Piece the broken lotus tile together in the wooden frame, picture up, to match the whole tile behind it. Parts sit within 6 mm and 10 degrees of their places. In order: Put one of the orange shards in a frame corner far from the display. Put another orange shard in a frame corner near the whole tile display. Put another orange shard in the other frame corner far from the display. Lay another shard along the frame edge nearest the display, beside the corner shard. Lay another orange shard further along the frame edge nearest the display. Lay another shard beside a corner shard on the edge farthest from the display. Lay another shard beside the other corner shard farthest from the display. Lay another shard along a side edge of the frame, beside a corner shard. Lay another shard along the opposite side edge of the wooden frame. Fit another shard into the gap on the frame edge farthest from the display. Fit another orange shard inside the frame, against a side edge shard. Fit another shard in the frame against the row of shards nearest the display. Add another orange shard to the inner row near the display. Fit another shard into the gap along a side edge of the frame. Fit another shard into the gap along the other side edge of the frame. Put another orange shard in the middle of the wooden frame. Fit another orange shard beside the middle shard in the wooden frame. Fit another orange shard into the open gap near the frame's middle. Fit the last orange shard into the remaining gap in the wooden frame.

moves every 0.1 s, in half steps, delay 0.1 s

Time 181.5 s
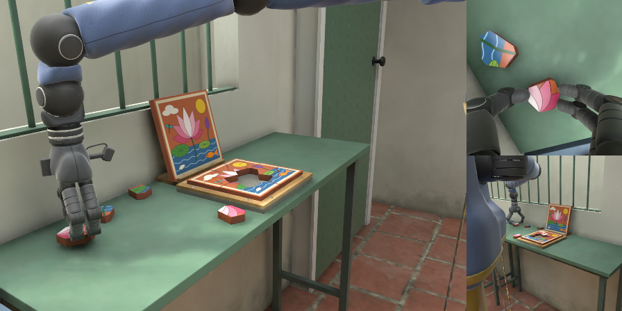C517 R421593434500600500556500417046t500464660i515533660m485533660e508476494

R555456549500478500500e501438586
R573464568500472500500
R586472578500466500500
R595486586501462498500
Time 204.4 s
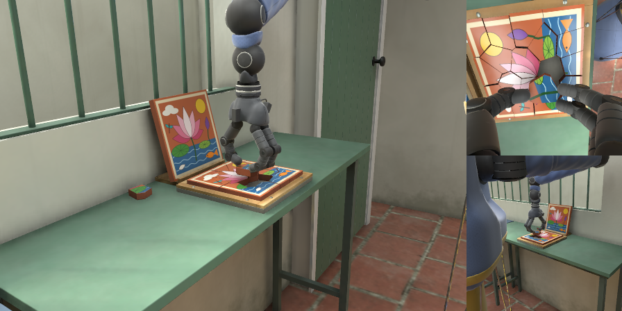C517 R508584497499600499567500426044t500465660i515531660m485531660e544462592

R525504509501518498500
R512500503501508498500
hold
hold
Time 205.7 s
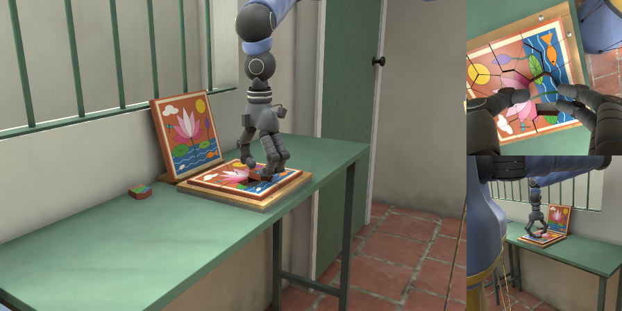C517 R514588499501600501555500417044t500465660i515531660m485531660e545465594

R503502499t500508496i500494499
R501502498
R501504498
R503506497
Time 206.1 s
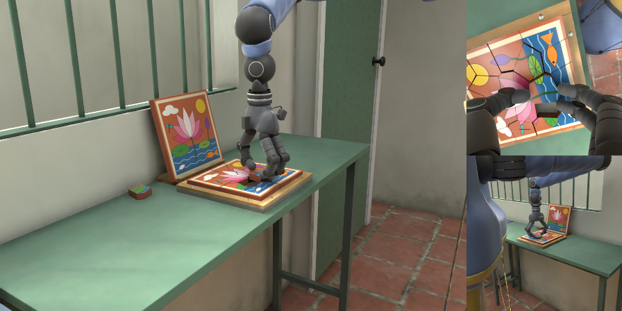C517 R514589500501600501555501417044t500465659i515531661m485531661e545466593

R503506497
R503504499
R502504501
hold
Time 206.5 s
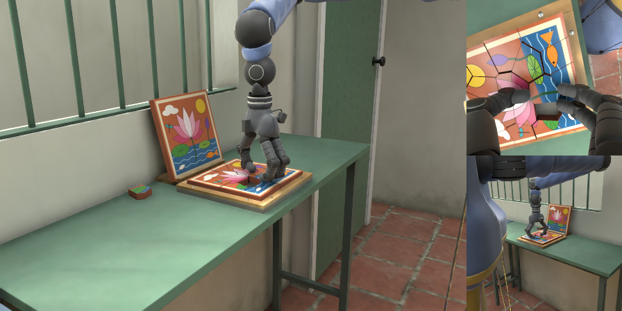C517 R514591500501600501555501417044t500465659i515531661m485531661e544467593

hold
R503496497
hold
hold
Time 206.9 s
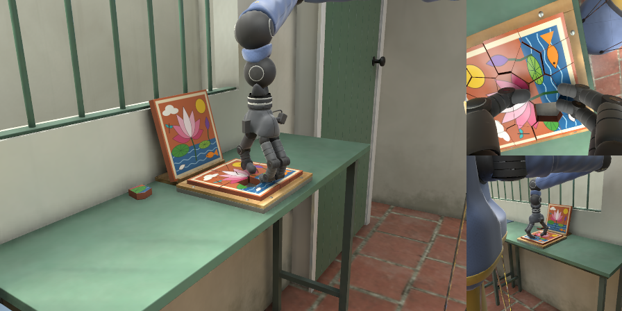C517 R514592500501600501555501417044t500465659i515531661m485531661e544467593

R503496499t500507496m500494498
Rt500503498i500497499m500497499
R503492499t500500501i500501500m500501500
R501490498t500498503i500502500m500502500
R501490498t500498505i500504500m500504500
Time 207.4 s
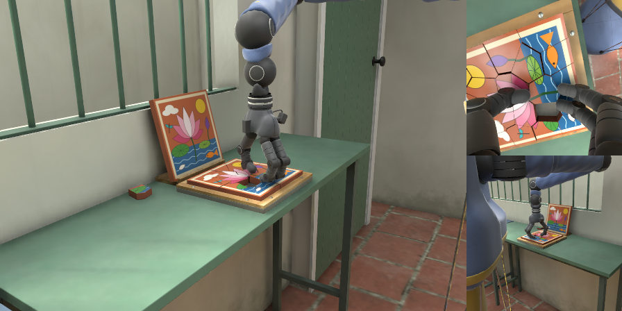C517 R514591500501600501555501417044t500465659i515531661m485531661e545467593

R503488497t500494509i500511510m500510510e503490503
R511476485499500502500t500486515i500516517m500516517
R518464469t500484512i500516514m500516514
R527470444499500502500t500489507m500509507e475484472
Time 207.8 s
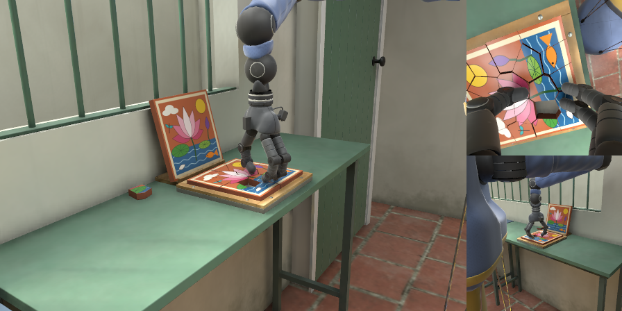C517 R515589499500600501555501417063t500458670i515543671m485542670e545465593

R530484424t500493502i500504502m500505502e456466447
R523492401t500499500m500502501e437466419
R501496391500504500500t500500499e433486404
R456498408498524499500e447504417
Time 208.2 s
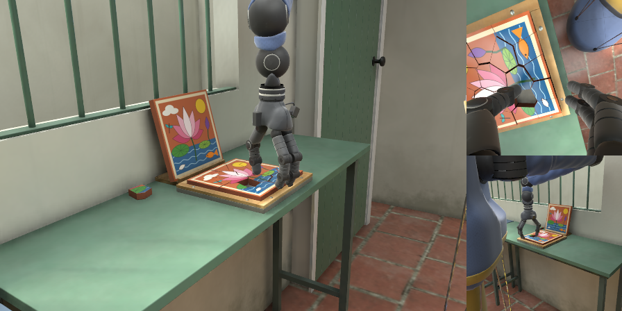C517 R519585484499600500555501417085t500445677i515553678m485553678e535459581

R412498441498546499500e466510448
R385496477498560499500t500499500e482510472
R379496501499566502500e489512484
R377498515499570502500e494514493
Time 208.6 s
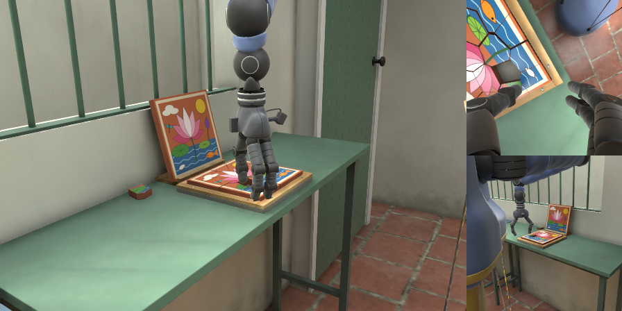C517 R507585471500600501536501407084t500446676i515553678m485553678e526459567

R378496522499568502500e494514493
R378496529499568502500e491490481
R381498532499566502500e488482473
R381496536501554503500e486498472
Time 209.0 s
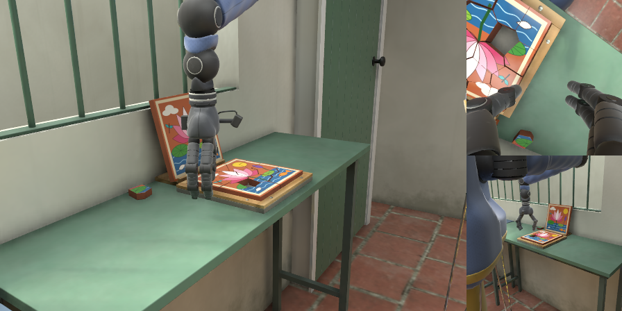C517 R478585475501600500481500402085t500446677i515553678m485553678e524460563

R382494539501538503500e484512471
R387498542501518503500e485510469
R395500539e483512464
R410498534501500503500e483512464
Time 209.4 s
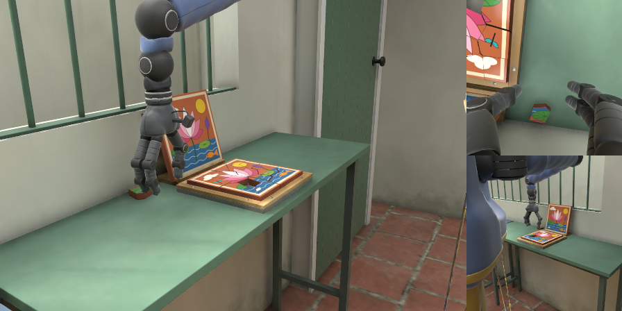C517 R453585483501600500453501412085t500446677i515553678m485553678e521459557

R429496525e486506467
R457502518
R478502510
R491500505
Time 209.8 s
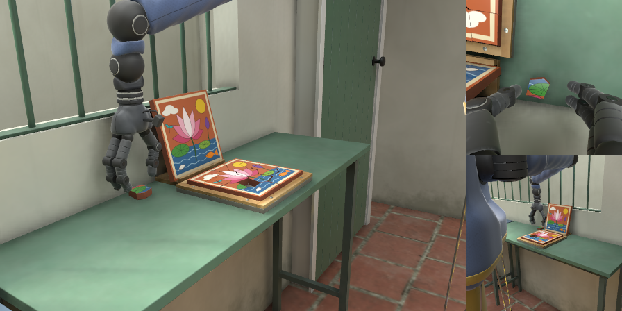C517 R438586489501600500453501412085t500446677i515553678m485553678e518460550

hold
hold
R503496497
hold
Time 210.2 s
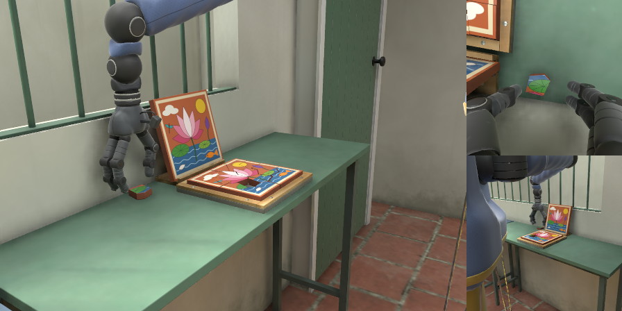C517 R436586490500600501453501412085t500446677i515553678m485553678e518461550

hold
hold
R503506497
R505516498498500499500
R505522498
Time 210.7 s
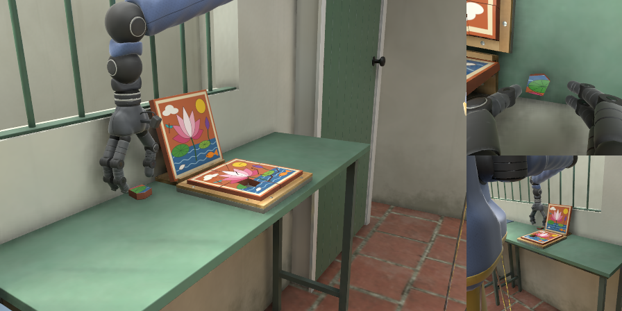C517 R436587489500600501453501412085t500446677i515553678m485553678e518461550

R503522499
R503520497
R502518496
R495510487
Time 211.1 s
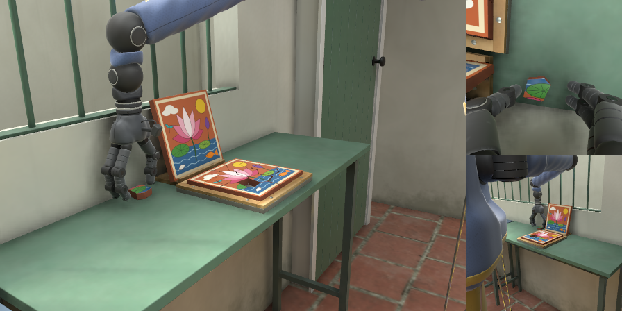C517 R437592489501600500453500412085t500446677i515553678m485553678e518464550

R490504478
R491498476
R494496480
hold
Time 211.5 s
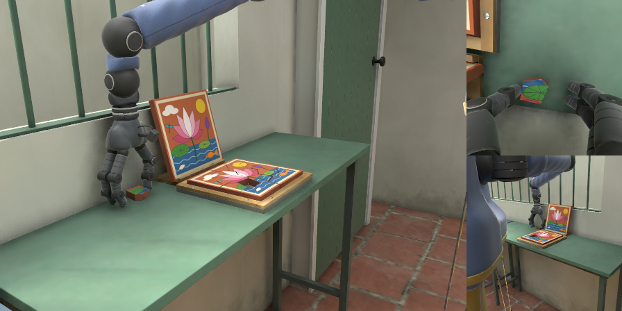C517 R435594486500600500453500412085t500445677i515553678m485553678e516466546

hold
R503498499
hold
hold
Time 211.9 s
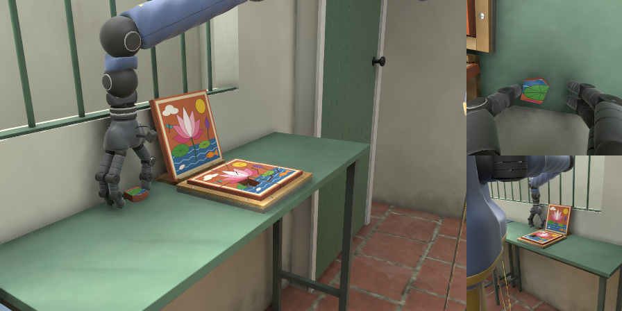C517 R434594485500600500453500412085t500445677i515553678m485553678e516466545

hold
R503484499t500508498i500492497m500491497
R503472499499500502500t500512493i500488492m500488492
R503462499t500512490i500488489m500488489
R504462502500504500500t500511487i500488485m500489485e501482498
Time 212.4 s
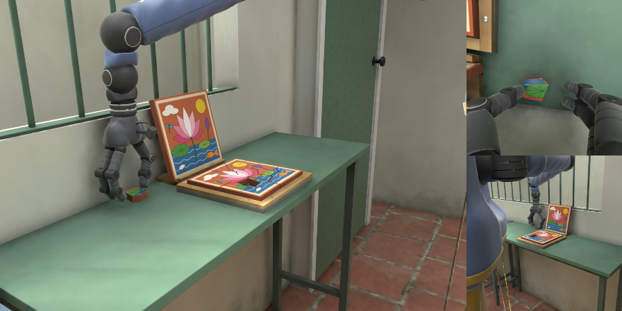C517 R434591485500600500453499412066t500455672i515543673m485543673e516465546

R507480508500522500500t500505493i500496493m500496493
R512504516500542500500i500496494m500496494
R514514522500544500500t500500499i500499497
R510508517500534500500t500500498
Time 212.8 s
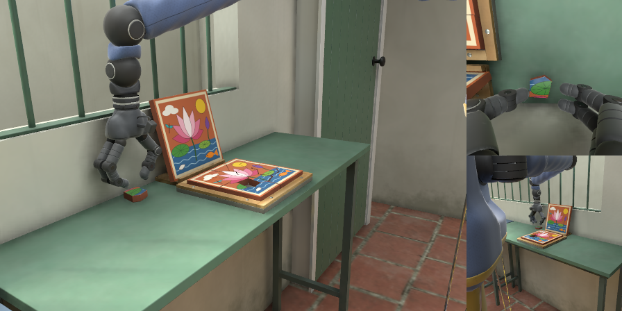C517 R435588487499600500440499420051t500462663i515535663m485536662e517464549

R507500508500518500500t500502496
Rt500502499
Rt500502502i500498499m500498499
R501498498t500501499i500500501m500501500
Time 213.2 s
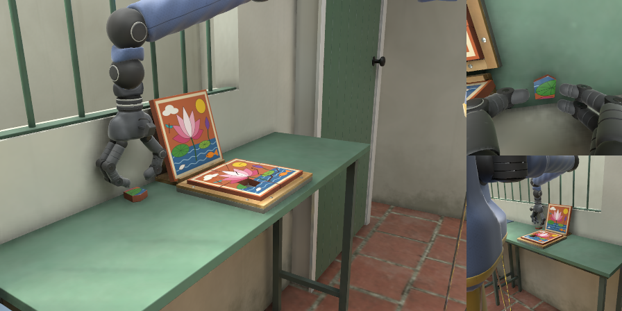C517 R437589489499600500428499430048t500463660i515534660m485534660e518466552

Ri500501500m500501500
Ri500501500m500501500
hold
hold
R503510499
